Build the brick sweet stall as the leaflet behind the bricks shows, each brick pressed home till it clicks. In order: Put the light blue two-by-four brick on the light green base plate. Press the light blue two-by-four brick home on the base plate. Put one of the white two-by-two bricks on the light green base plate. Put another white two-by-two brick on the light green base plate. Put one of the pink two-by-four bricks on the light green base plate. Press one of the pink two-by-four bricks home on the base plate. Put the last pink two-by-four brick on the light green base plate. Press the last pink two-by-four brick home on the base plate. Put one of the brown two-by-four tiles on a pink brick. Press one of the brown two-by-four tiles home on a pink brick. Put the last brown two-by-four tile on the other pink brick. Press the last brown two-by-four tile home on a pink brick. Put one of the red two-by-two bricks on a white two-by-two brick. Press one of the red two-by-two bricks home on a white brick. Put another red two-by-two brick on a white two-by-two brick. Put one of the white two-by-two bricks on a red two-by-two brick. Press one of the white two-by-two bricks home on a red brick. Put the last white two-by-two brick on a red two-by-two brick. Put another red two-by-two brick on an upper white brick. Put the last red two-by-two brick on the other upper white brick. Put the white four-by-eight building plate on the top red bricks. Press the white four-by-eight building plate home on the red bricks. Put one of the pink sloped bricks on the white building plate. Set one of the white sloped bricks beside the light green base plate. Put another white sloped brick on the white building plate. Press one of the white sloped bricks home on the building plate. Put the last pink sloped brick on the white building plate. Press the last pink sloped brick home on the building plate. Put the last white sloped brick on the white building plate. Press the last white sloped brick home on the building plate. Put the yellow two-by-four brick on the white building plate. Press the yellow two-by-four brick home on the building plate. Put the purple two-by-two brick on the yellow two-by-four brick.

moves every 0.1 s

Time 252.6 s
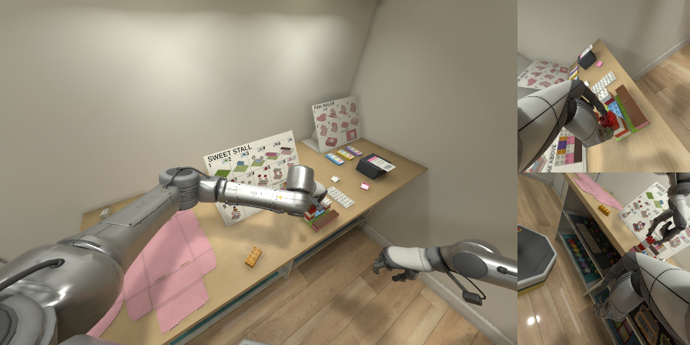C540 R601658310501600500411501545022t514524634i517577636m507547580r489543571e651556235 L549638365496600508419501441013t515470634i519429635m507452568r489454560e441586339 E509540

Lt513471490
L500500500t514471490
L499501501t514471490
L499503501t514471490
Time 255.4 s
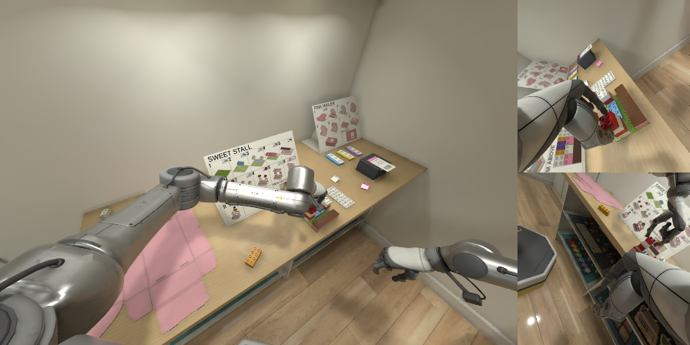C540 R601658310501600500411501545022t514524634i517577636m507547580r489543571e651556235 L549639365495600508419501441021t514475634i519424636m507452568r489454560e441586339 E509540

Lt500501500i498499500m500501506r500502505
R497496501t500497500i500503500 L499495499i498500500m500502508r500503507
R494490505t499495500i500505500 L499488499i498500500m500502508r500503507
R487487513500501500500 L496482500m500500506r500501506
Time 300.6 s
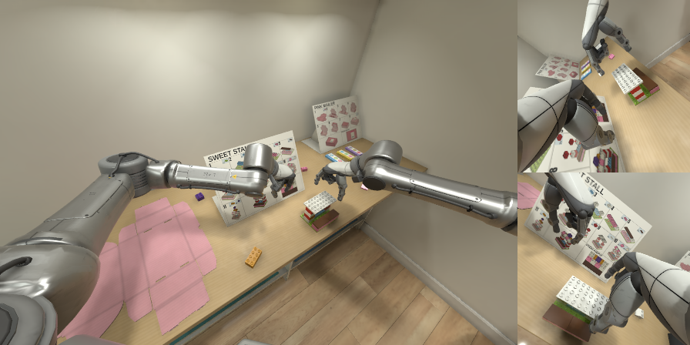C540 R564622371497600497443500582058t510500634i517602636m507547580r489544571e635565282 L517621370496600508419502441021t514475634i517423636m507453580r489457571e410573338 E509540

R535510494501491499500t502511500i500488500 L478463503
R542513494501489499500t502511500i500489500 L474457503
R547514493501488499500t502511500i500490500 L472453503
R549514493500487499500t502509500i500495500 L471451504
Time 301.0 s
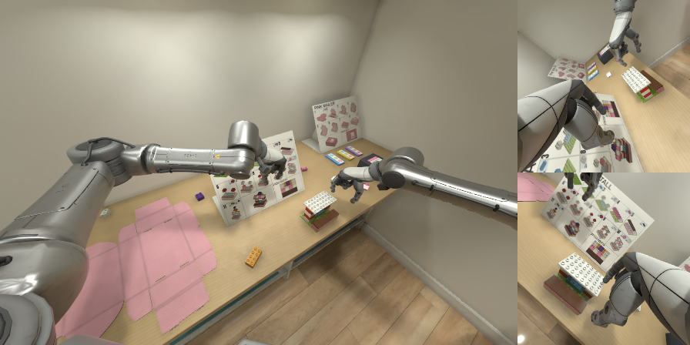C540 R580627369498600498432500573038t512513634i517587636m507547580r489544571e640563275 L507605371496600509419502441021t514475634i517423636m507453580r489457571e401562337 E509540

R549514493500487499500t501503500i500495500 L471451504e478463492
R549515493501487499500t500501500 L472453504e479464490
R548514493501487499500t500501500 L474457504e482468490
R547515492501487499500 L477462503
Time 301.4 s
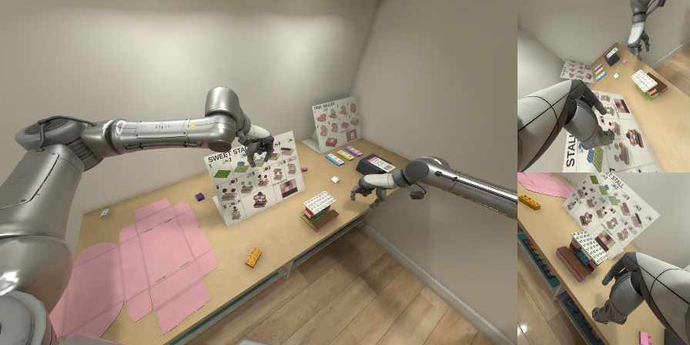C540 R601634366499600499420500560032t513517634i517583636m507547580r489544571e642564271 L496586373496600509419502441021t514475634i517423636m507453580r489457571e392547333 E509540

R543512494501488499500i500497500 L481468502
R537510495500490499500t500499500i499500500 L485475502
R529508495500492499500t500501500e495506509 L489484501
R522507496500493499500i500502500e495504508 L494491500
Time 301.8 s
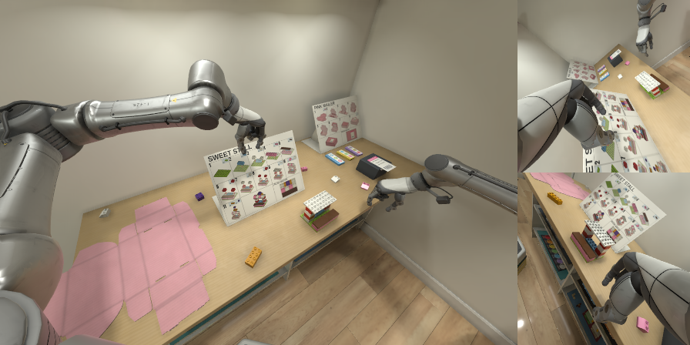C540 R617638364499600500412499547031t513517634i516582636m507547580r489544571e641567271 L490575374496600508419502441021t514475634i517423636m507453580r489457571e387540329 E509540

R515504497500495499500
R507502498
hold
hold
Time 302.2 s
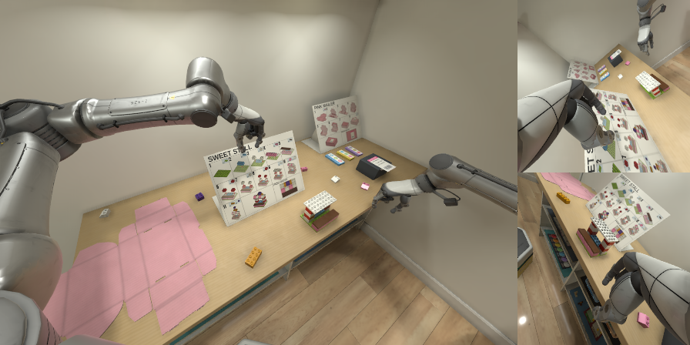C540 R621640364500600500410500543030t513519634i516583636m507547580r489544571e641568271 L490575374496600508419501441021t514475634i517423636m507453580r489457571e387540329 E509540

hold
R499498499
hold
R500498500 L499500499
hold
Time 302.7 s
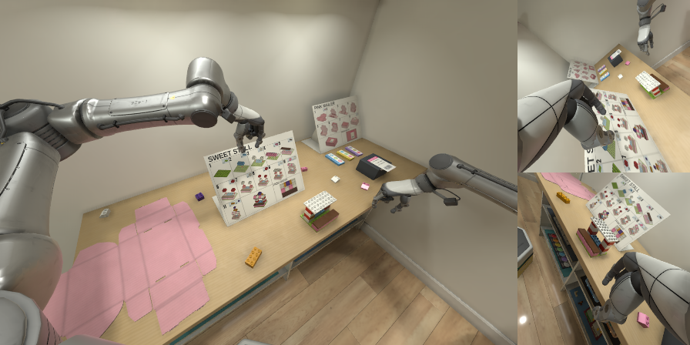C540 R621640364500600500410500543030t513519634i516583636m507547580r489544571e641568272 L490575374496600508419501441021t514475634i517423636m507453580r489457571e387540329 E509540

hold
hold
B500499502
B502494509
B506485521
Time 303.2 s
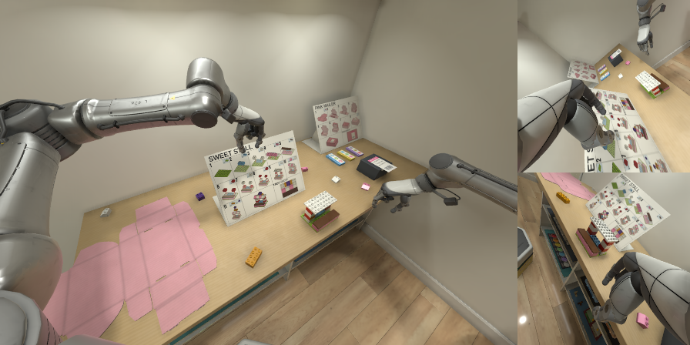C540 R621639364500600500410500543030t513519634i516583636m507547580r489544571e641568273 L490575374496600508419501441021t514475634i517423636m507453580r489457571e387540329 E509540

B510476534
B513468546
L502500500 B516461557
B520454566
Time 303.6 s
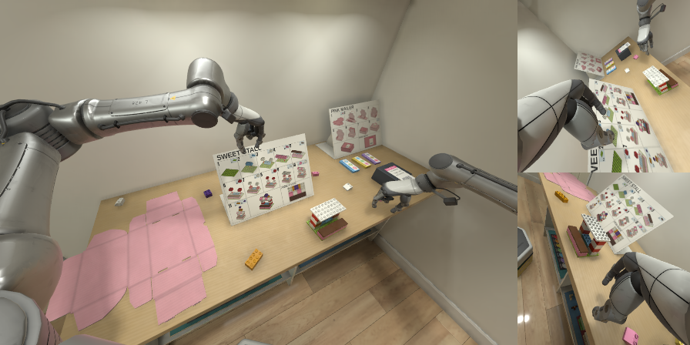C540 R621640364500600500410500543030t513519634i516583636m507547580r489544571e641568272 L490575375496600508419501441021t514475634i517423636m507453580r489457571e388540330 E509540

B522450573
R499499499 B524447577
B524446580
B525445581
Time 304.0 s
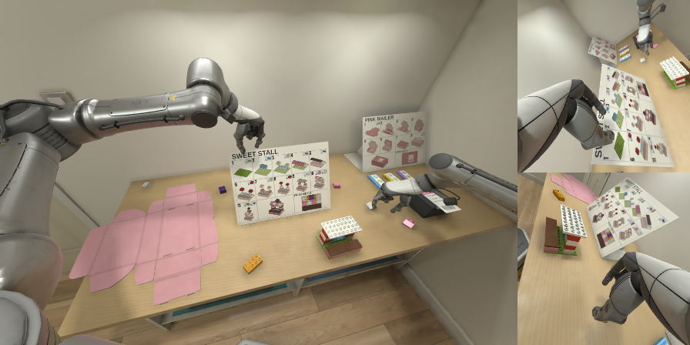C540 R621640364500600500410500543030t513519634i516583636m507547580r489544571e640568272 L490575375496600508419501441021t514475634i517423636m507453580r489457571e387540330 E509540

B524446580
R499498499 B523449575
B521453569
B518458561
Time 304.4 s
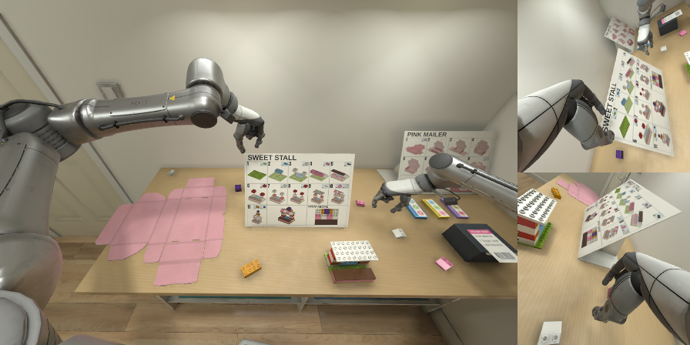C540 R621639364500600500410500543030t513519634i516583636m507547580r489544571e640568272 L489575375496600508419501441021t514475634i517423636m507453580r489457571e387540329 E509540

B514465551
B511472541
B508480528
B504490515
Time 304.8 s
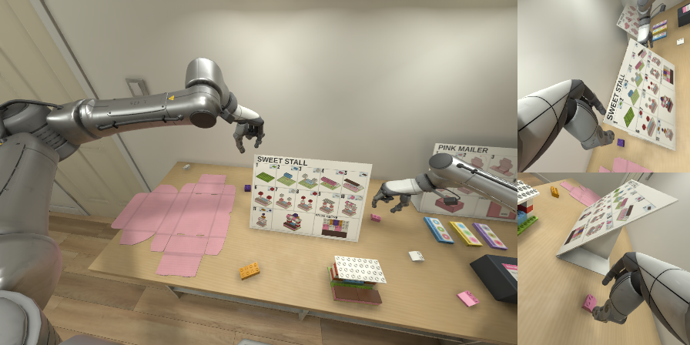C540 R621639364500600500410500543030t513519634i516583636m507547580r489544571e640568271 L489575374496600508419501441021t514475634i517423636m507453580r489457571e386540329 E509540

hold
hold
hold
hold
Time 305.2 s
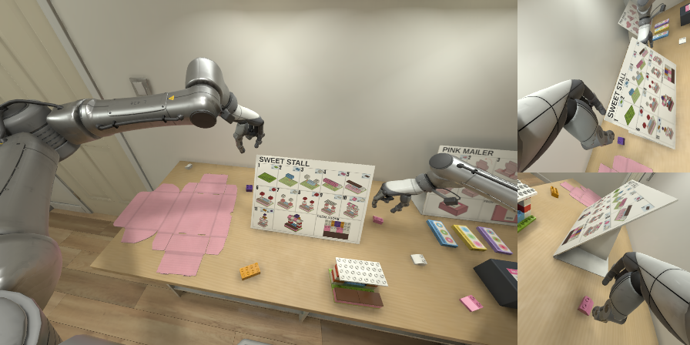C540 R621639364500600500410500543030t513519634i516583636m507547580r489544571e641568272 L490575374496600508419502441021t514475634i517423636m507453580r489457571e387540329 E509540

hold
hold
hold
hold
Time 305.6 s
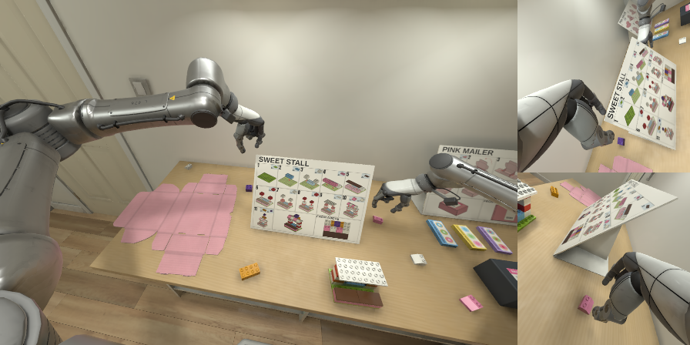C540 R621639364500600500410500543030t513519634i516583636m507547580r489544571e640568271 L490575374496600508419501441021t514475634i517423636m507453580r489457571e387540329 E509540

E497500
E480503
E450507
E415513
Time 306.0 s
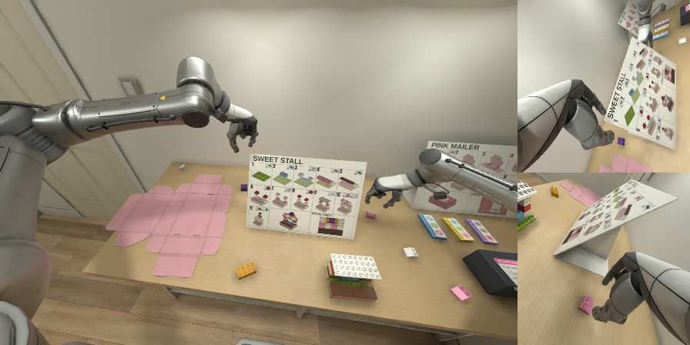C541 R612639372500600500407500537030t513519634i516583636m507547580r489544571e638568281 L480575374495600508423501436021t514475634i517423636m507453580r489457571e381540322 E506540

E386517
E372520
E375519
E396516
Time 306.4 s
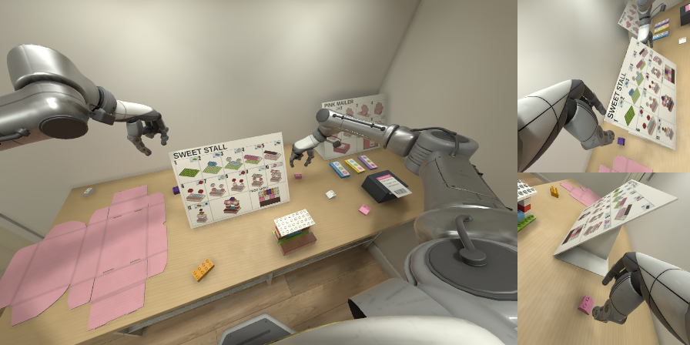C545 R533638411500600500401500489030t513519634i516583636m507547580r489544571e598566342 L415573351492600505462501407021t514475634i517423636m507453580r489457571e352539258 E478545

E431511
hold
hold
hold
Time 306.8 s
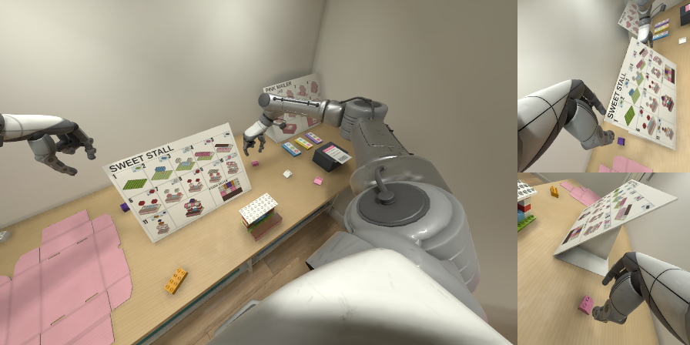C547 R490637415500600500406500466030t513519634i516583636m507547580r489544571e569566363 L390573329491600503485501401021t514475634i517423636m507453580r489457571e350538224 E464547

hold
hold
hold
R501503499
R502507499
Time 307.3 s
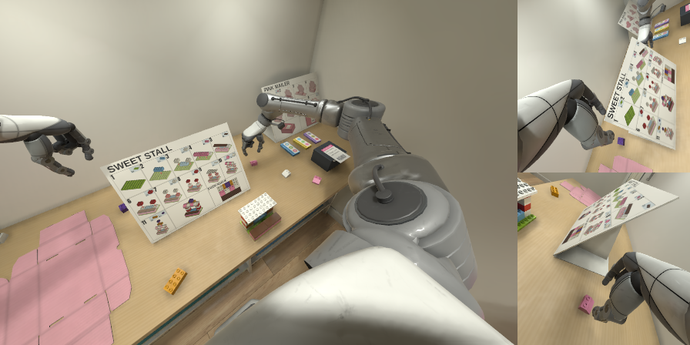C547 R490638415500600500406500466030t513519634i516583636m507547580r489544571e569566364 L390573328491600503485501401021t514475634i517423636m507453580r489457571e350538224 E464547

R503509499
R503507500
R502504500
hold
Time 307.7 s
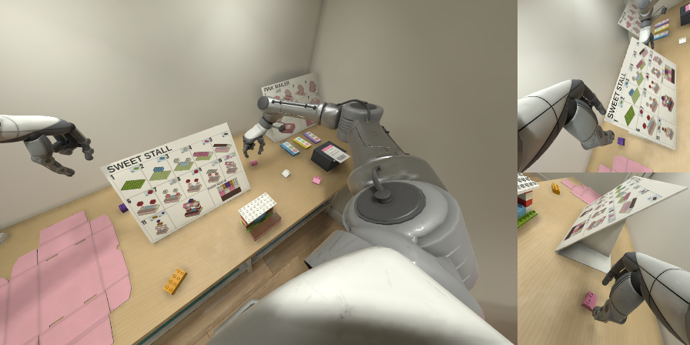C547 R491641415500600500406500466030t513519634i516583636m507547580r489544571e568568363 L390573328491600503485501401021t514475634i517423636m507453580r489457571e350538223 E464547

hold
hold
R500505498
R500511498
R500517498
